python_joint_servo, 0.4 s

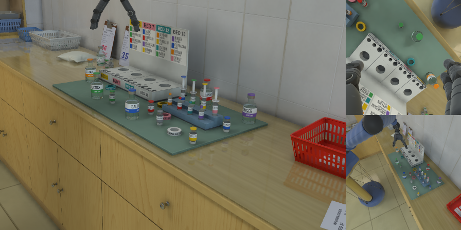R joints 10 118 -18 122 -69 20 29, 466 -652 311, 0 0 -100, 0 100 0, 152, tips 0 -92 177, 15 90 178, -15 90 178. Torso joints 745. Base. Camera -1157 -1157 544, 93 14 -34, 17 -99 4
arm.servo_j([0.176, 2.063, -0.313, 2.138, -1.210, 0.341, 0.509])
arm.gripper.move(0.152)
arm.move_thumb(0.000, -0.092, 0.177)
arm.move_index(0.015, 0.090, 0.178)
arm.move_middle(-0.015, 0.090, 0.178)
torso.move(0.745)
base.move(0.000, 0.000, 0.000)

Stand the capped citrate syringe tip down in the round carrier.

arm.servo_j([0.179, 2.063, -0.314, 2.135, -1.212, 0.343, 0.505])
torso.move(0.714)
